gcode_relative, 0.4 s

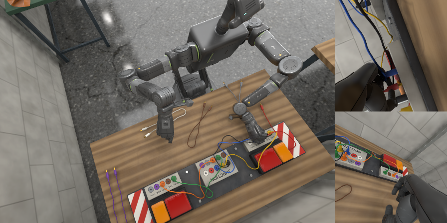R 422 -470 1042, 0 0 -100, 92 -38 0, 15, tips 17 26 107, 17 68 108, 6 43 74, -10 40 66, -22 39 59. L 644 16 900, 62 73 -30, -78 63 -9, 1, tips 17 -35 106, 18 -56 108, 6 -45 62, -10 -44 55, -22 -42 51. Base. Camera 552 -508 1781, -30 9 -95, 40 91 -4

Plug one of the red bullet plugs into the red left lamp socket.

T1 G91 G1 X-0.8 Y0.2 Z0.4 A0.0 B0.0 C0.0 S14.8
T2 G91 G1 X-0.7 Y-0.4 Z-9.7 A-3.6 B-3.2 C-0.2 S0.3
